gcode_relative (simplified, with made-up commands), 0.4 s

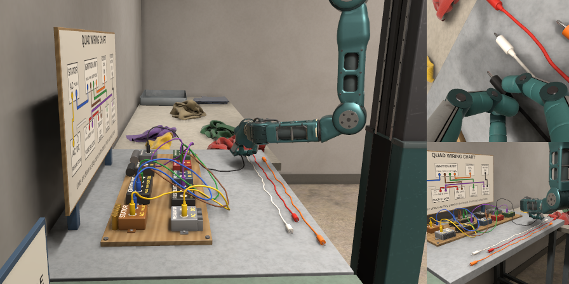R 309 -307 917, 11 -69 -71, -9 71 -70, 11, tips 0 15 130, 12 7 151, -10 6 151. Base. Camera 551 1150 1310, -10 -97 -24, -100 9 3

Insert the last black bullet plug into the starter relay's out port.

G91 G1 X34.0 Y13.3 Z56.2 A6.2 B-17.5 C-6.8 S0.0
